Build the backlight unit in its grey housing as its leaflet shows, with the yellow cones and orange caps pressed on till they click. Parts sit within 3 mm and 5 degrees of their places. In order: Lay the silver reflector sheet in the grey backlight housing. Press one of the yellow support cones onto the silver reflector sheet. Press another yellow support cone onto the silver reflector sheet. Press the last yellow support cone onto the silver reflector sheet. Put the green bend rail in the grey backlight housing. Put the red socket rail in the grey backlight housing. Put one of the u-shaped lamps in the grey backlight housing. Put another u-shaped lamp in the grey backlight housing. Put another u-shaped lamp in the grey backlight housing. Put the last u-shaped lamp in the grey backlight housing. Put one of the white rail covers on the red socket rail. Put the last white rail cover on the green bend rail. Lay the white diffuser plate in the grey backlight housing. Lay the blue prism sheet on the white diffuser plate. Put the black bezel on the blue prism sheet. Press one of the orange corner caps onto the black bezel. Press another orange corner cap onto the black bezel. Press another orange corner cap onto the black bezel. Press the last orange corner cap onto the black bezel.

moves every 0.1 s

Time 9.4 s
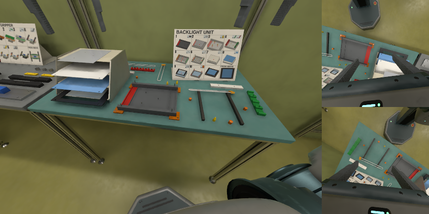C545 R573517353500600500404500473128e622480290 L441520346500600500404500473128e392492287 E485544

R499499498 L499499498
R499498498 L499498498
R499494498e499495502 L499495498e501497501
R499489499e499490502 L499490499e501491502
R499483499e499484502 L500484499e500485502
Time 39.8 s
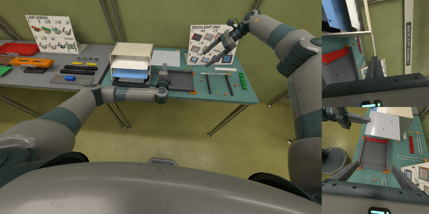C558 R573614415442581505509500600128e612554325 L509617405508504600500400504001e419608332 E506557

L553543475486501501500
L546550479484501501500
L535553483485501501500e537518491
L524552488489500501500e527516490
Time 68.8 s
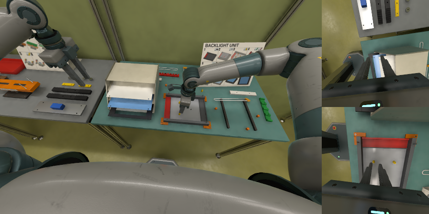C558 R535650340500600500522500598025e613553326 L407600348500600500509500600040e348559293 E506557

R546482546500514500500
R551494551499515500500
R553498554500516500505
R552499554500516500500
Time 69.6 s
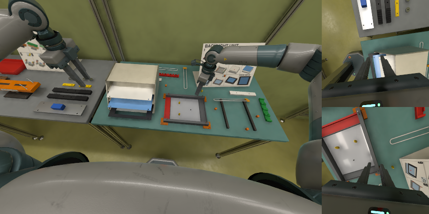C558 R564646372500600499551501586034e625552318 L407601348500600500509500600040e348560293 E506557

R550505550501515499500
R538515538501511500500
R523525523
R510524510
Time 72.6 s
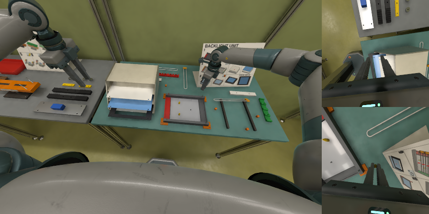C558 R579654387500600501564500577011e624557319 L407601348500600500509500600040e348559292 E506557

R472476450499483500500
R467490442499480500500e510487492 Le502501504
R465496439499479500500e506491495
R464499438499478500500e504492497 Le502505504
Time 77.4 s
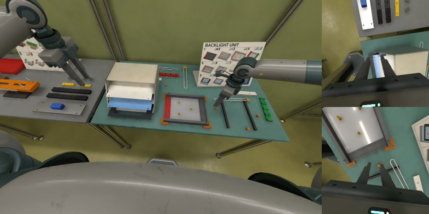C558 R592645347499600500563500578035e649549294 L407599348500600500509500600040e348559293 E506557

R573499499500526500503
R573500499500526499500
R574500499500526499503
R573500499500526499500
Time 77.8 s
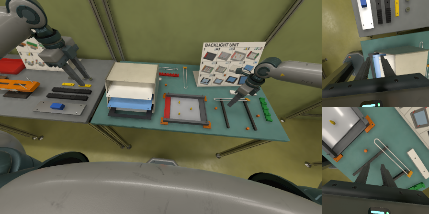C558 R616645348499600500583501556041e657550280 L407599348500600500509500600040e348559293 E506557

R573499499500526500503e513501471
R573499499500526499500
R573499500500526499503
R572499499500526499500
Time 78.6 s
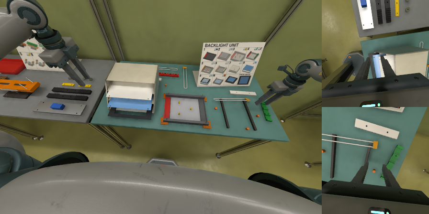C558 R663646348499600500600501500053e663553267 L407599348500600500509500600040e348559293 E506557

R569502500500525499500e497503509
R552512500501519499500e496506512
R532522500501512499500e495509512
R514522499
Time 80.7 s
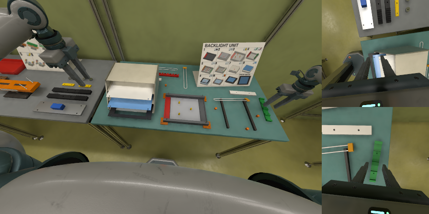C558 R680654349500600501598501478053e661556271 L407600348500600500509500600040e348560293 E506557

R498525499
R499521499
hold
hold
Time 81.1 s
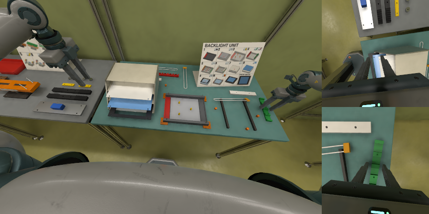C558 R680661349499600499597501478053e660559273 L407600348500600500509500600040e347560293 E506557

hold
R499499499
R499499499500500499470
hold
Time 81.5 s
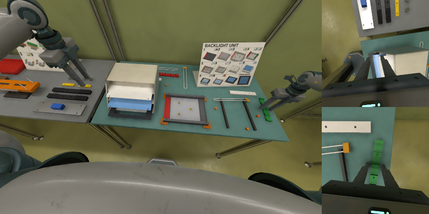C558 R680662349500600500597500478032e660560273 L407600348500600500509500600040e348560293 E506557

hold
hold
hold
R500499499500500500492
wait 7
R499483499
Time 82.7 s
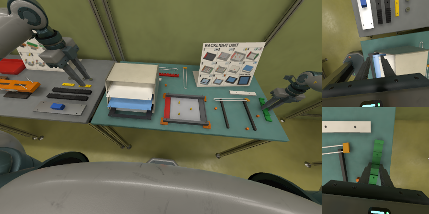C558 R680662349500600500598500478030e660560273 L407600348500600500509500600040e348560293 E506557

R496468499
R483454499
R467452498500499501500
R448464497499498501500
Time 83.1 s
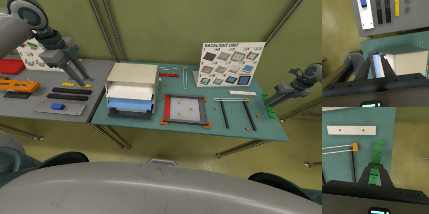C558 R674649349500600500598500478030e662555269 L407600348500600500509500600040e347560293 E506557

R436479497498497501500e500488497
R428492497e498493505
R426497497498497501500e496492510
R425499496498497501500
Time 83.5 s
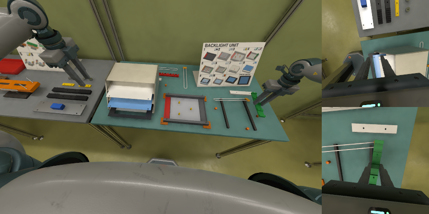C558 R651645348500600498598499481030e662551268 L407600348500600500509500600040e348559293 E506557

R425498496498497501500
R425499496498497501500
R425499497499497501500
R425499497499497501500
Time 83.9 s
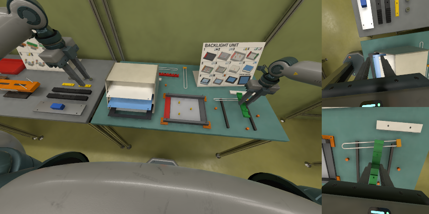C558 R627645347500600496599499484030e660550274 L407599348500600500509500600040e348559293 E506557

R425499496499497501500e483496535
R425499496498497501500
R425499496
R426499496498498501500
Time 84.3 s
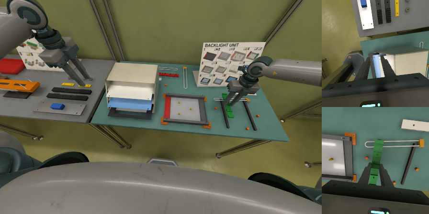C558 R606645346500600495599499487030e654549285 L407599348500600500509500600040e348559293 E506557

R426499496499497501500e471499544
R426499497499497501500e466499547
R429500497499497501500e464500546
R443509497e469507538
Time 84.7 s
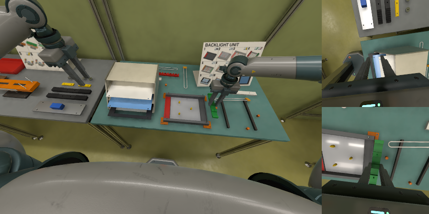C558 R579645345500600493600499490030e645548300 L407599348500600500509500600040e348559293 E506557

R461518497499499501500e476512528
R480518498
hold
hold
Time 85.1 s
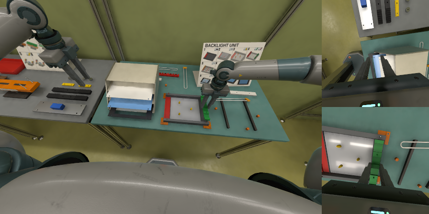C558 R572651344499600492600500491030e639551306 L407600348500600500509500600040e348559293 E506557

hold
hold
hold
R501501499
R501503499
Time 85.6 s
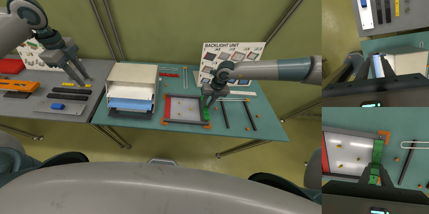C558 R572651344499600493600500491030e639552306 L407600348500600500509500600040e348559293 E506557

R501505499
R501506500
R501506500
R501505501502500500500
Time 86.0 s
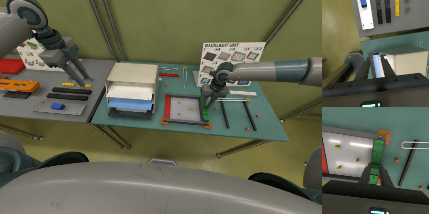C558 R572653345499600492600500491030e639553307 L407600348500600500509500600040e348559293 E506557

R501505501504500500500
R501505501506500500500
R500506500506500500500
R500506499
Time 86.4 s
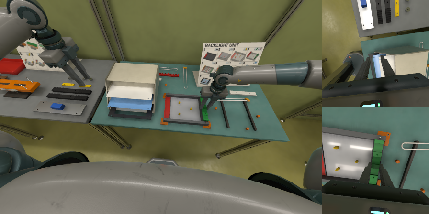C558 R572655345499600498600501491030e639554306 L407600348500600500509500600040e348559293 E506557

R500506499
R500507499501500500500
R500506498
R500506498
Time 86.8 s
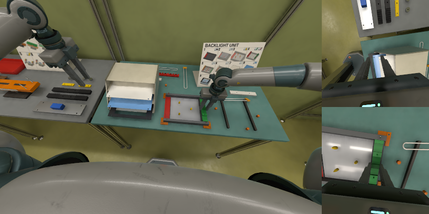C558 R572658345499600500600501491030e640556306 L407600348500600500509500600040e348559293 E506557

R501506498
R501506499
R501507499
R500506499
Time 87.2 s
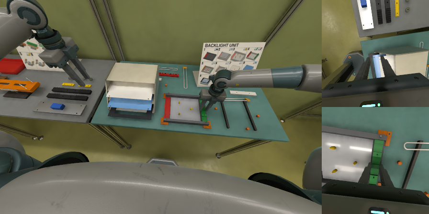C558 R572660345499600500600501491030e639557306 L407600348500600500509500600040e348559293 E506557

R500505499
hold
hold
R500501499500500500514
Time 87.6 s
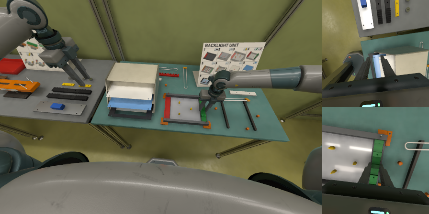C558 R572661345499600500600500491031e639558306 L407600348500600500509500600040e348559293 E506557

R500501499500500500508
hold
hold
R501498499
R501485499e501490500 Le501502502
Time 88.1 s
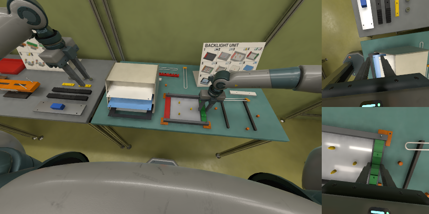C558 R572661345500600499600500491038e639558306 L407600348500600500509500600040e348559293 E506557

R499469500500499500500e503482499
R491453505500494500500e496473504
R480447511500488500506e489470511
R465452519500480500500e473473525
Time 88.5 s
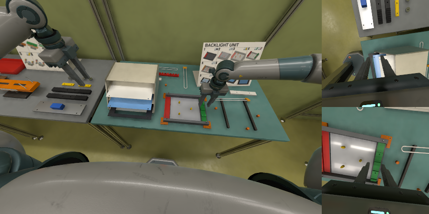C558 R568647347500600500600500499044e638550307 L407599348500600500509500600040e348559293 E506557

R454460527500474500500e463479533
R447468531500470500500e454483538
R444471533500468500500
R443471532500468500500
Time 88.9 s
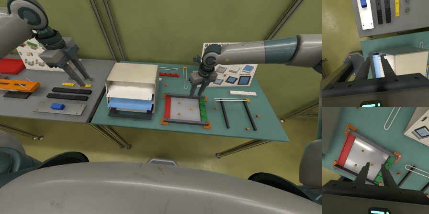C558 R552636357500600499595500532044e625544317 L407600348500600500509500600040e348559293 E506557

R443471532500468500505
R443471532500468501500
R444472533501467501500
R444472533501467501500
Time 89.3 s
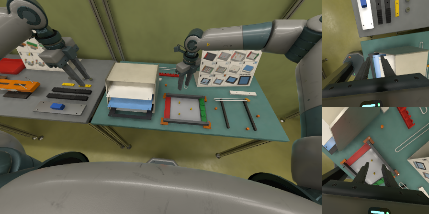C558 R533627368500600499577501564049e608541328 L407600348500600500509500600040e348559293 E506557

R444472533501467500500
R444472533501468500500
R444472533501468500505
R444472533501468501500
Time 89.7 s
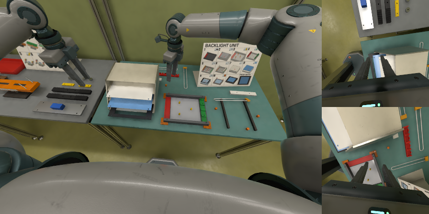C558 R517619378500600499553500585054e589539334 L407600348500600500509500600040e348559293 E506557

R445473532501468501500
R448474530501470501500
R453477526501473500500
R469484517501481500500
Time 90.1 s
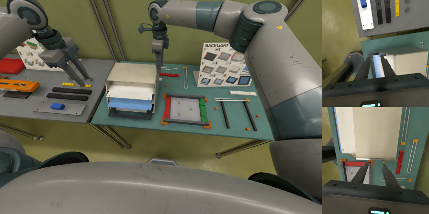C558 R499611388500600499521501598054e568538337 L408600348500600500509500600040e348559293 E506557

R484491509501490500503
hold
R501498500501499500496
R502499499
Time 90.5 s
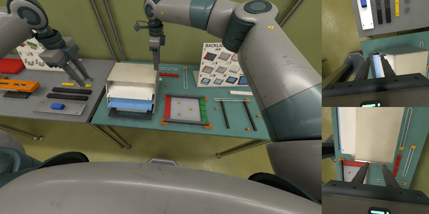C558 R495609391500600500512500599053e562538338 L408600348500600500509500600040e348559293 E506557

hold
hold
hold
hold
hold
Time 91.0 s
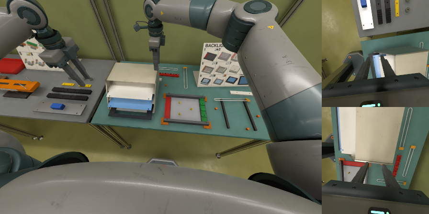C558 R495609391501600500512500599053e562538338 L408600348500600500509500600040e349559293 E506557

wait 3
R502499499
hold
hold
B502499500
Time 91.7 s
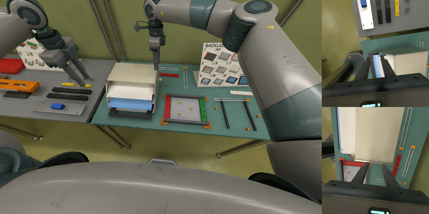C558 R495609391500600500512500599053e562538338 L408600348500600500509500600040e348559293 E506557

B510496500
R502499499 B521491500
B532487500
B540483500
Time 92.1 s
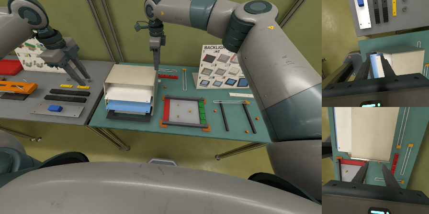C558 R496609392501600500512500599053e563538339 L408600349501600501509499600040e350560295 E506557

B547481500
B550479500
B551479500
B548480500
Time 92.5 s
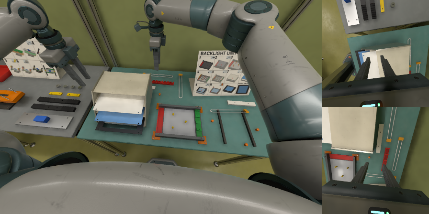C558 R495609391500600500512500599053e562538337 L408600348500600500509500600040e348559293 E506557

B544482500
B537484500
R500498497 B529488500
B518493500
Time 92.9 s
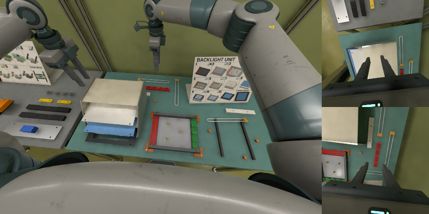C558 R495609390500600500512500599053e561538336 L407600347500600500509500600040e348559291 E506557

hold
hold
hold
hold
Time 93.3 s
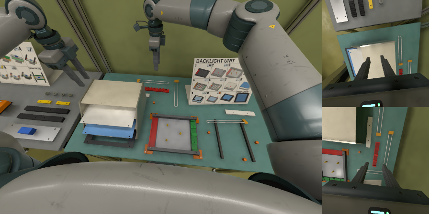C558 R495608391501600500512500599053e562538338 L407599347500600501509499600040e348559293 E506557

hold
hold
hold
hold
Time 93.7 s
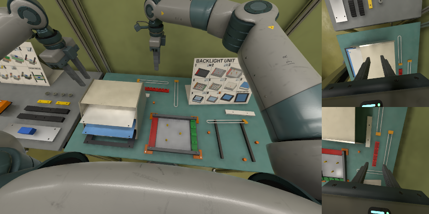C558 R495609391500600500512500599053e562538337 L408600348500600500509500600040e348559293 E506557

hold
hold
hold
hold
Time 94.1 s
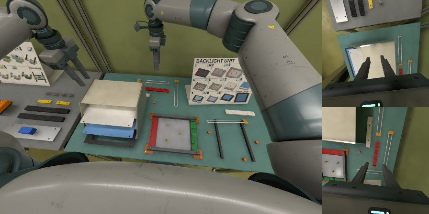C558 R495609391501600500512500599053e562538338 L408600348500600500509500600040e349559293 E506557

R498510500
R495522500
R495535499
R497541499
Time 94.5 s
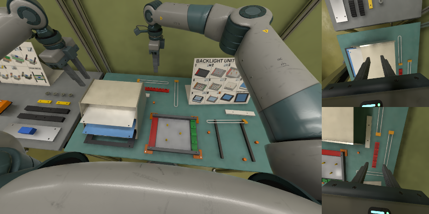C558 R494614391501600500512500599053e560541338 L408600348500600500509500600040e348559293 E506557

R499545498
R501546499
R501546498
R501546499
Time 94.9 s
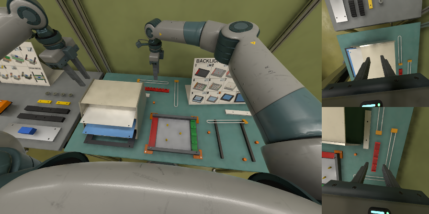C558 R493630391501600499512500599053e560550339 L408600348500600500509500600040e348559293 E506557

R501546499
R501546498
R501544499
R501540498
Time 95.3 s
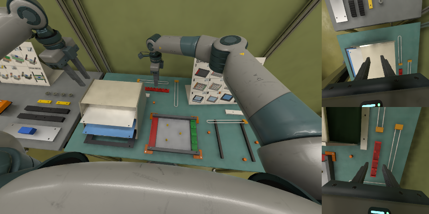C558 R493645391501600499512500599053e558559338 L408600348500600500509500600040e349559293 E506557

R501528498
hold
R500504499501500501500
hold
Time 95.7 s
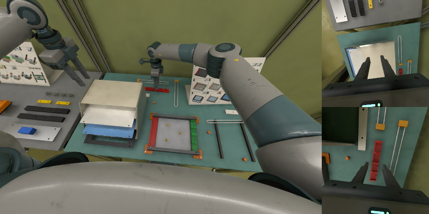C558 R493652391500600500512500599053e557564338 L408600348500600500509500600040e349559293 E506557

R501499499
hold
R501504498
R501514498
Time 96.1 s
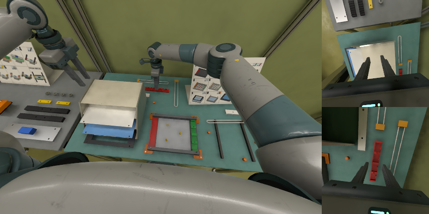C558 R493653391500600500512500599053e558564338 L408600348500600500509500600040e348559293 E506557

R501522498
R500525498
R500520499
R501512499
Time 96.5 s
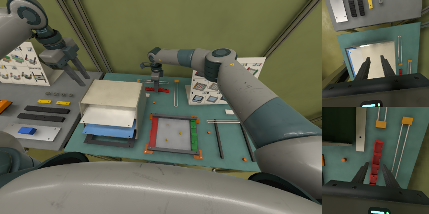C558 R493660391500600500512500599053e556569337 L408600348500600500509500600040e349559293 E506557

hold
hold
hold
R501499499500500500470
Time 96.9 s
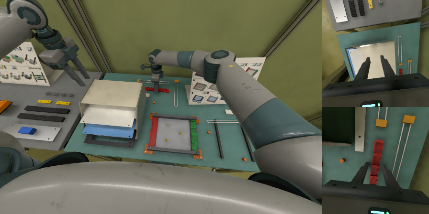C558 R493662391500600500512500599053e556570337 L408600348500600500509500600040e349559293 E506557

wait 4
R501499498500500500492
hold
hold
hold
R501484498
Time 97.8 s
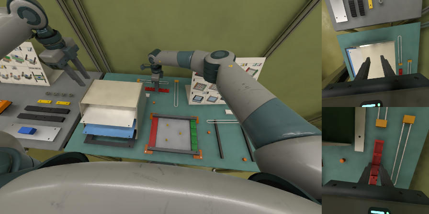C558 R493662391500600500512500599030e556570337 L408600348500600500509500600040e349559293 E506557

R502469497500501500500
R508455490500507500500
R516453478500513500500
R524463462499522499500
